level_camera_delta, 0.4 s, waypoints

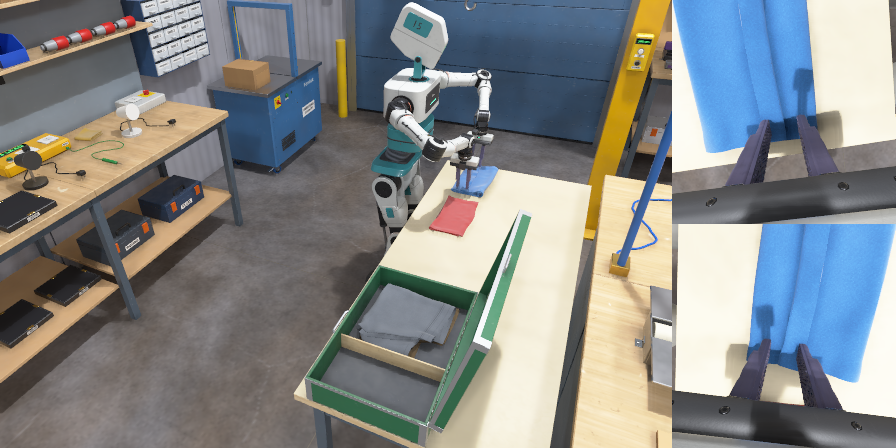R 583 1283 2162, 6 99 12, 88 0 -47, 36. L 697 1282 2380, -6 99 -12, -88 0 47, 36. Base. Camera 1319, -2 57 82, 100 4 0

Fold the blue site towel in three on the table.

R483500509500500500500 L483500509500500500500 B500500500
